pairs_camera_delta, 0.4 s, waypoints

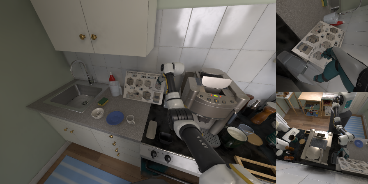R 236 -74 785, 45 33 83, -87 -5 49, 76, tips 15 1 125, 21 91 125, 4 92 125, -12 94 122, -27 95 107. Base. Camera 1576, -1 -80 -59

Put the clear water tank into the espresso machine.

position x=+53 y=-20 z=+9 rotation rx=+0.4 ry=-2.2 rz=-8.3 grip=+2 thumb thumb_x=+0 thumb_y=+0 thumb_z=-1 index index_x=+0 index_y=+2 index_z=+0 middle middle_x=+0 middle_y=+0 middle_z=+0 ring ring_x=+0 ring_y=+0 ring_z=+0 little little_x=+0 little_y=+1 little_z=+0 | base forward=+0 left=+0 turn_left=+0.0
